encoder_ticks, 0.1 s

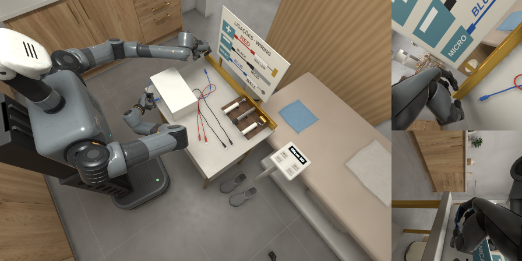R joints 70 13 -121 104 -24 -71 68, 369 179 836, 78 5 -63, 11 97 21, 4, tips 17 32 108, 25 61 109, 6 44 75, -13 41 66. L joints 47 42 -44 80 25 -68 44, 732 266 942, 5 20 -98, -99 -9 -7, 10, tips 18 -28 107, 26 -65 109, 6 -44 75, -13 -40 67. Torso joints 681. Base. Camera 293 -487 1827, 19 35 -92, 88 -47 0
2849,2191,673,3228,1773,1242,2823,4,17,32,108,25,61,109,6,44,75,-13,41,66,2578,2528,1542,2953,2335,1275,2546,10,18,-28,107,26,-65,109,6,-44,75,-13,-40,67,681,0,0,2048

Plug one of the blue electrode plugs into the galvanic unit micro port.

2841,2191,677,3239,1782,1236,2819,4,16,31,108,25,61,109,6,44,75,-13,41,67,2578,2528,1542,2953,2335,1275,2546,10,18,-28,107,25,-65,109,6,-44,75,-13,-40,67,681,0,0,2048
